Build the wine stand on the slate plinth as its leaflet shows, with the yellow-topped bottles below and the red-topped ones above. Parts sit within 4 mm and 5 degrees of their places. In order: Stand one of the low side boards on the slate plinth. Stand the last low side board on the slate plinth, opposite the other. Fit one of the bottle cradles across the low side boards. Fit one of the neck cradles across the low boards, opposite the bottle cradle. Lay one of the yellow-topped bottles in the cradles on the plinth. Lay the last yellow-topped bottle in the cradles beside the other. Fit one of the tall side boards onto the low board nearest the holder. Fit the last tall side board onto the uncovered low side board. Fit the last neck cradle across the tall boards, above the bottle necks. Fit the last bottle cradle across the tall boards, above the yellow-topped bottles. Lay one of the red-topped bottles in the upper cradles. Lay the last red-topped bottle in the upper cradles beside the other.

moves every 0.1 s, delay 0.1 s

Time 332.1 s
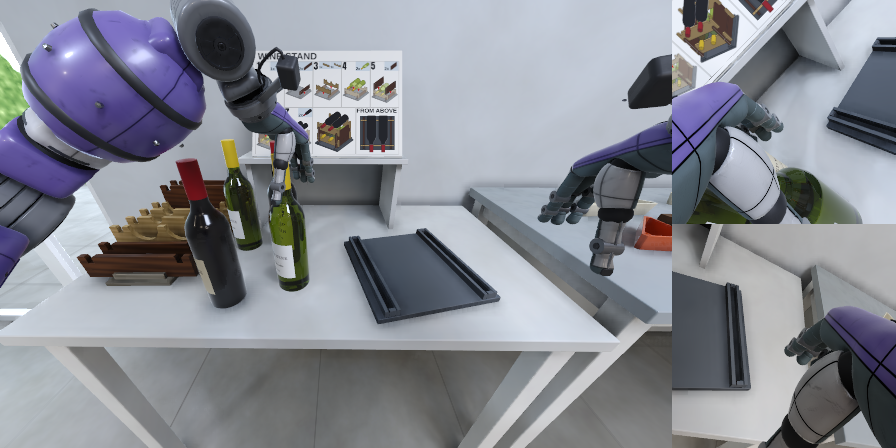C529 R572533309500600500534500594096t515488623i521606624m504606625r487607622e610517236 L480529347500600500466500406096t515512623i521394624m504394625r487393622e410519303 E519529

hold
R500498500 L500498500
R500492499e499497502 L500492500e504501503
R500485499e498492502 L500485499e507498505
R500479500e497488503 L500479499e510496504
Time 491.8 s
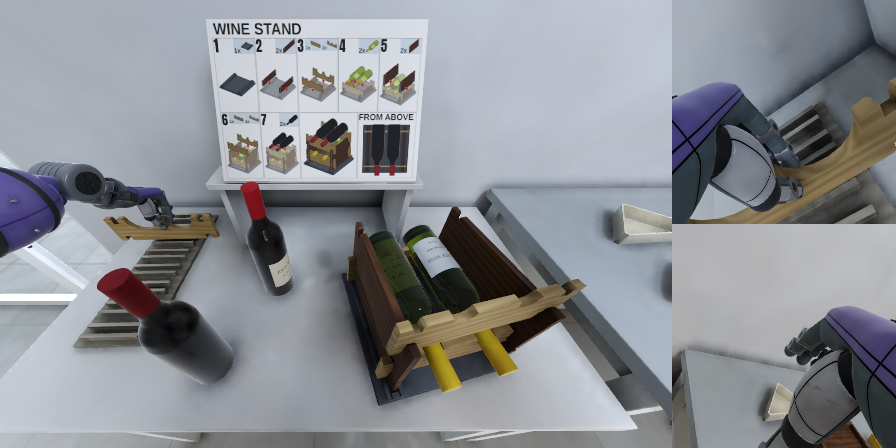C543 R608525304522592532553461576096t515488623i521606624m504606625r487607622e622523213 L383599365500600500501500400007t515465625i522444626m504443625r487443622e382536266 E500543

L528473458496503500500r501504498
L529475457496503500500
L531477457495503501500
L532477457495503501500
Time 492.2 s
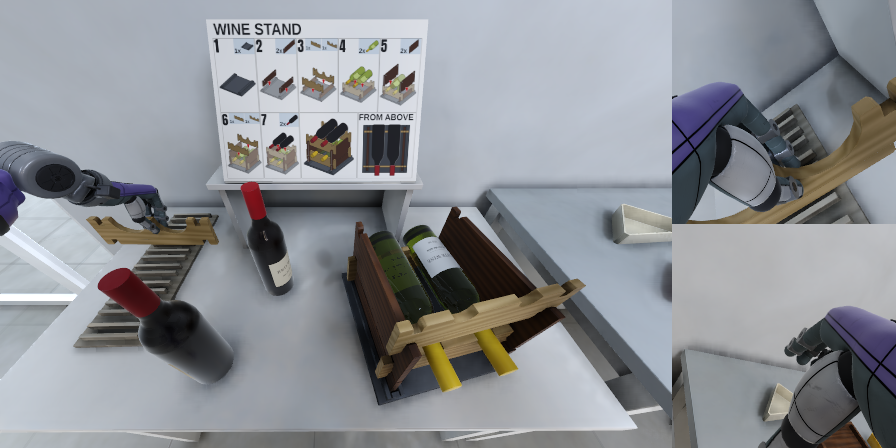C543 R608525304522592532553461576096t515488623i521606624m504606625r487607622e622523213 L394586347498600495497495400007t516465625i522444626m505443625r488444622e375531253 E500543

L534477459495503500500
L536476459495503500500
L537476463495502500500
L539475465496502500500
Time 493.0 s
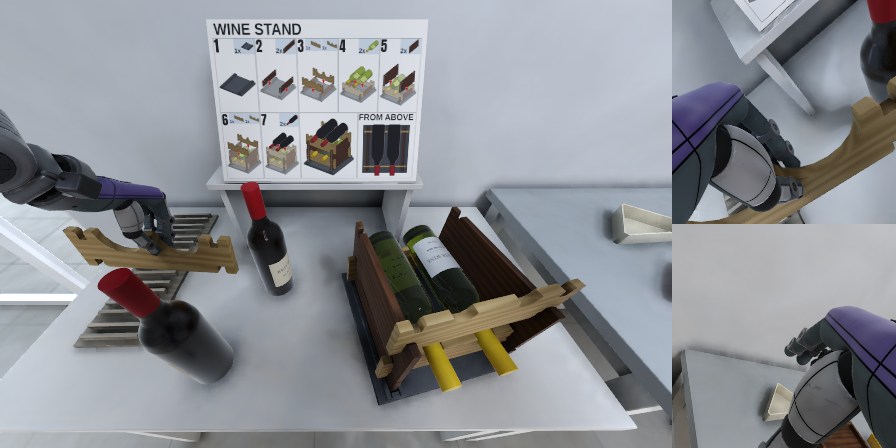C543 R608525304522592532553461576096t515488623i521606624m504606625r487607622e622523213 L425566316495599485492485402007t516465625i522444626m505443625r488444622e373526245 E500543

L554479485499498500500
L555482489499498500500
L556484494500497500500
L556485497501497499500
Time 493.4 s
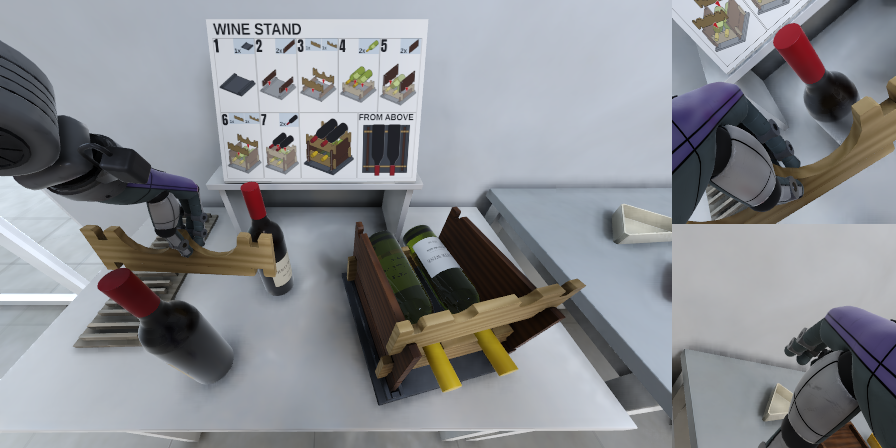C543 R608525304522592531553461576096t515488623i521606624m504606625r487607622e622523213 L446558309495599484494483402007t516465625i522444626m505443625r488444622e379524262 E500543

L557487501501496499500
L557488504502496500500
L558490508502497500500
L556492511502497500500
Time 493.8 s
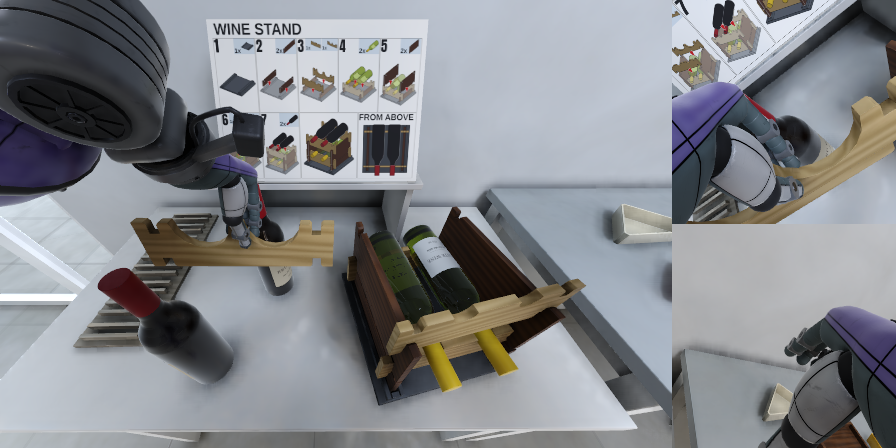C543 R608525304522592531553461576096t515488623i521606624m504606625r487607622e623523213 L469552309496599485499485401007t516465625i522444626m505443625r488444622e398520285 E500543

L556495515503497499500
L555496517503497499500
L555498520503498499500
L554499523504498499500
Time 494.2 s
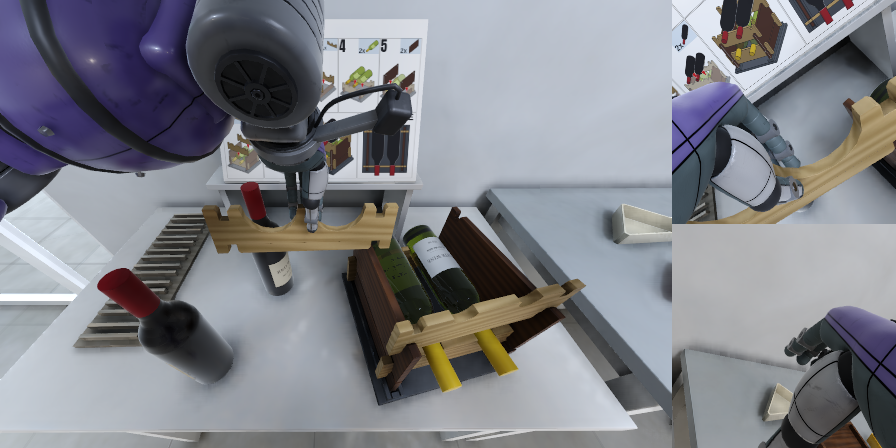C543 R608525304522592531553461576096t515488623i521606624m504606625r487607622e622523213 L492550314497599489504489401007t516465625i522444626m505443625r488444622e420516298 E500543

L553501525504498499500
L553501525504497499500
L551502525504497499500
L551504525504497499500
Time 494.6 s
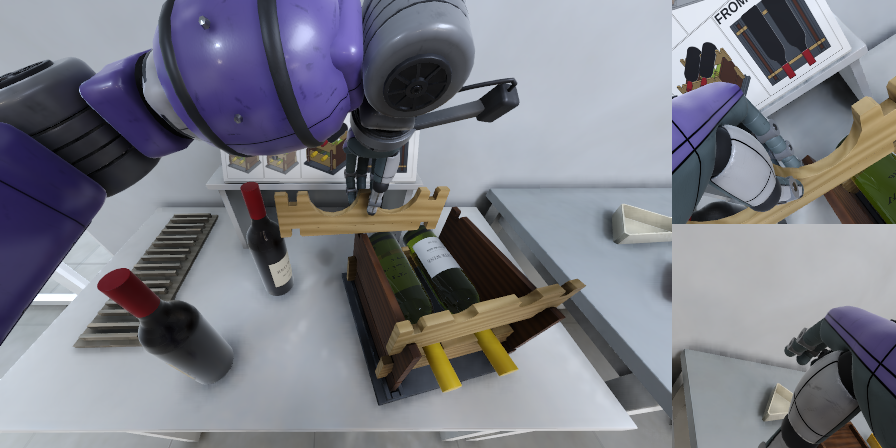C543 R608525304522592531553461576096t515488623i521606624m504606625r487607622e622523213 L514550324498600493507493401007t516465625i522444626m505443625r488444622e443515303 E500543

L550507526504497499500
L546510524504498499500
L534513518504498499500
L522515512
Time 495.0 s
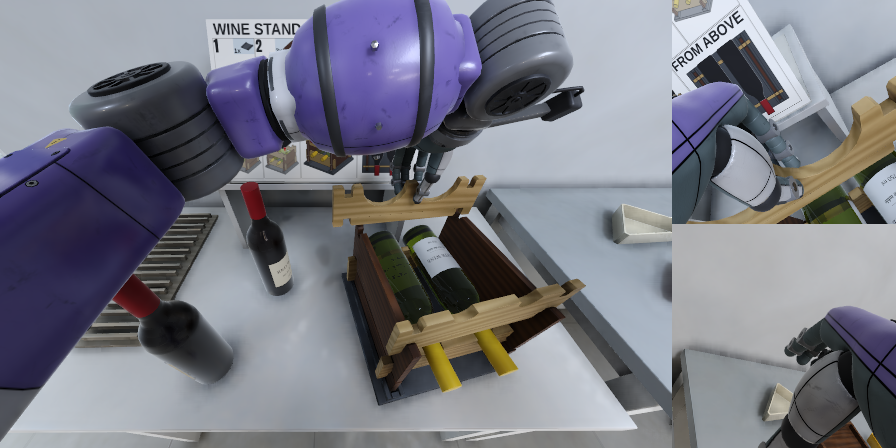C543 R608525304522592531553461576096t515488623i521606624m504606625r487607622e622523213 L535553333499600497512497401007t516465625i522444626m505443625r488444622e464516302 E500543

L509510506
L502504503
hold
hold
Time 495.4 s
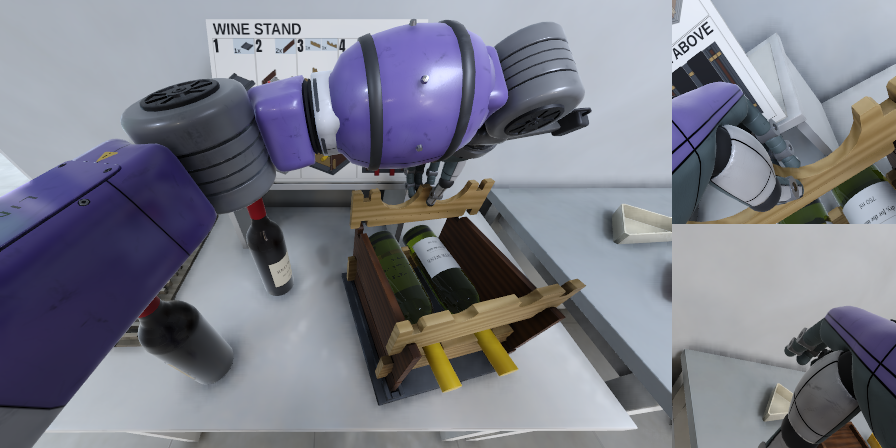C543 R608525304522592532553461576096t515488623i521606624m504606625r487607622e622523213 L541557336499600499513499401007t516465625i522444626m505443625r488444622e470518301 E500543

hold
L498501500501498499500
L497503501502496498500
L498504501
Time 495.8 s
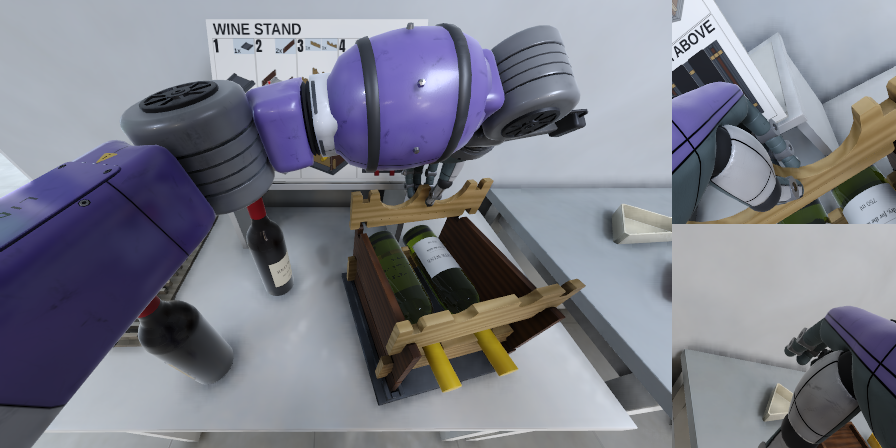C543 R608525304522592532553461576096t515488623i521606624m504606625r487607622e622523213 L541557337500600500514500401007t516465625i522444626m505443625r488444622e469518301 E500543

L500504500
L500505499500499500500
L500507500
L500509500
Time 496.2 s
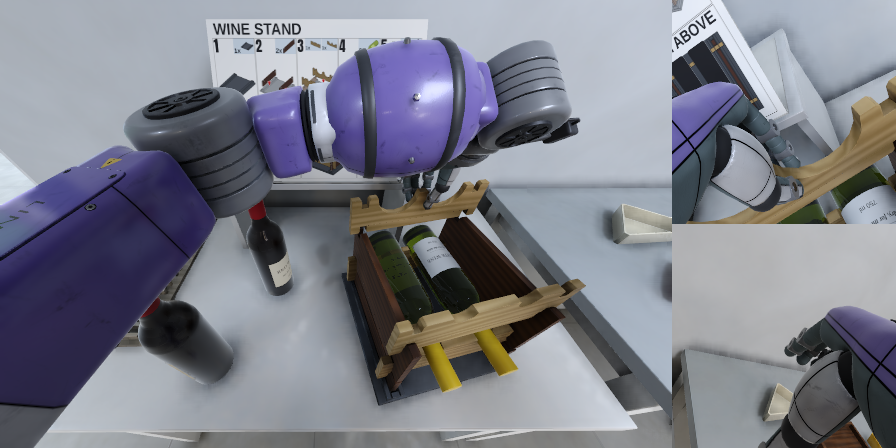C543 R608525304522592532553461576096t515488623i521606624m504606625r487607622e622523213 L540560337502600501517501401007t516465625i522444626m505443625r488444622e469520301 E500543

L500509500
L500509500t500480493m500503499r500503499
L500508500
L500508500
